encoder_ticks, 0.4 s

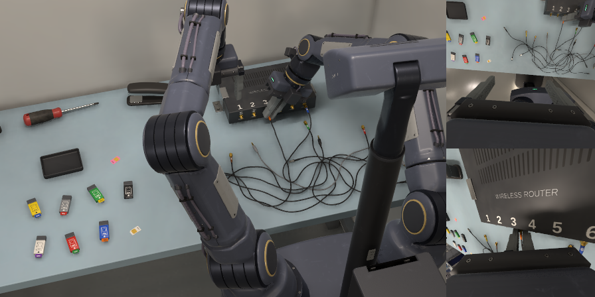R joints -3 62 7 66 5 52 3, 604 -21 35, 0 50 -87, 0 -87 -50, 7. L joints -23 8 -1 87 -18 93 22, 392 183 347, 0 0 -100, 0 -100 0, 110. Torso joints 535. Camera -687 410 1446, 64 -15 -75, -24 -97 -1
2011,2753,2123,2795,2103,2634,2082,7,1786,2134,2033,3041,1838,3102,2300,110,535

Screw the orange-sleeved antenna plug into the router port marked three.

1909,2759,2032,2769,2034,2668,2186,22,1786,2134,2033,3041,1838,3102,2300,110,535
